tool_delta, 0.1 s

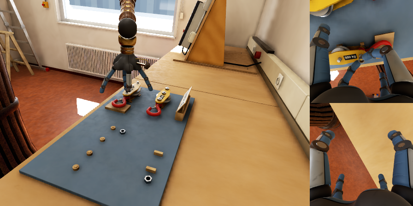R -423 164 -4, 1 100 -1, 2 -1 -100, 195, tips 0 -110 179, 109 0 179, 0 109 179, -109 0 179. L -107 384 847, 0 100 0, 27 0 -96, 15, tips 0 17 162, 121 0 175, 0 -18 162, -117 0 177. Base. Camera 1416, 4 47 88, 100 -8 0

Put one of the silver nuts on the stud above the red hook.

R500500500i500500500m500500500 L502500505500501500485t500497498i500500500m500505497r500500500 B500500500
